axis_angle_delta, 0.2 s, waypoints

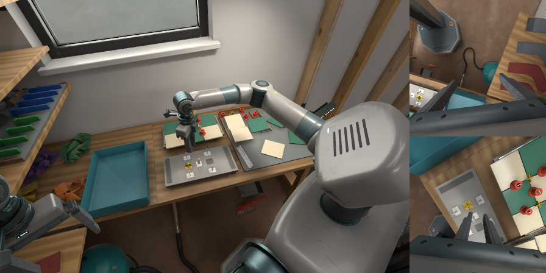R 622 -32 138, 0 0 -100, 46 -89 0, 32. L 435 479 315, 0 0 -100, 0 100 0, 128. Base. Camera 88 289 817, 56 -43 -70, -65 -75 -6

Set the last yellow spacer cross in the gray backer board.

right position: 1.6 -5.1 -0.1; rotation: 0.00 0.01 1.00 12.5
left position: 0.0 0.0 0.0
